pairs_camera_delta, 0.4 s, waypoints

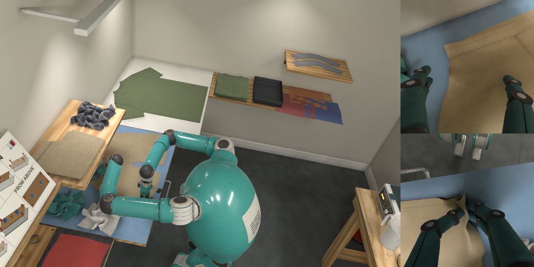R -297 365 1896, -12 73 67, -23 63 -74, 0, tips 0 -12 145, 12 3 147, -12 5 147. L -593 228 1957, -66 36 65, 52 -41 75, 126, tips 0 76 145, 12 -74 147, -12 -74 146. Base. Camera 2351, 13 -75 -64

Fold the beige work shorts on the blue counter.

R: position x=+0 y=+2 z=+3 rotation rx=+0.0 ry=+0.1 rz=+0.0 thumb thumb_x=+0 thumb_y=+23 thumb_z=-12 index index_x=+0 index_y=-21 index_z=-11 middle middle_x=+0 middle_y=-18 middle_z=-10 | L: position x=+0 y=+0 z=-1 rotation rx=-0.4 ry=+0.4 rz=-0.9 grip=-14 thumb thumb_x=+0 thumb_y=-14 thumb_z=+1 index index_x=+0 index_y=+12 index_z=-1 middle middle_x=+0 middle_y=+13 middle_z=+0 | base forward=+0 left=+0 turn_left=+0.0
